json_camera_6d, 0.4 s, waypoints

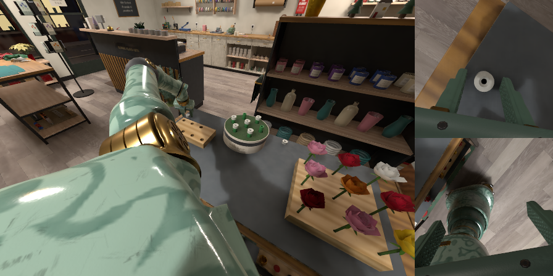R 336 278 5, 0 74 68, 34 64 -69, 110. L -126 -149 880, 5 45 89, 98 15 -13, 45. Base. Head 70 43. Camera 511, 0 -74 -68
{"right": {"position": [0.336, 0.278, 0.005], "rotation": [0.940, -0.230, 0.253, 0.342, 0.636, -0.692], "gripper": 0.110}, "left": {"position": [-0.126, -0.149, 0.880], "rotation": [0.191, -0.880, 0.435, 0.980, 0.147, -0.134], "gripper": 0.045}, "base": [0.000, 0.000, 0.000], "head": [1.219, 0.742]}

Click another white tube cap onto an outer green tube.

{"right": {"position": [0.336, 0.278, 0.005], "rotation": [0.940, -0.230, 0.253, 0.342, 0.636, -0.692], "gripper": 0.110}, "left": {"position": [-0.126, -0.149, 0.881], "rotation": [0.189, -0.880, 0.435, 0.980, 0.142, -0.137], "gripper": 0.000}, "base": [0.000, 0.000, 0.000], "head": [1.217, 0.742]}
